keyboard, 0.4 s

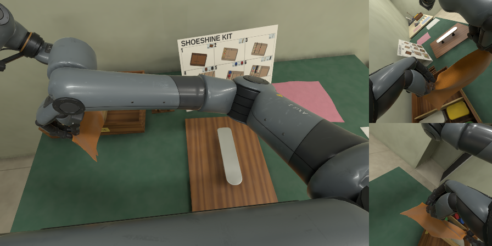R -297 410 225, 2 100 0, -99 2 -16, 0, tips 17 44 121, 24 57 124, 6 54 123, -14 43 57. L -326 412 395, -1 100 0, -99 -1 -17, 0, tips 18 -43 122, 24 -57 125, 6 -54 124, -14 -43 57. Base. Head -6 58. Camera 660, 0 85 52, 100 0 0

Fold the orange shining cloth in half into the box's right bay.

B 91 0 0.7
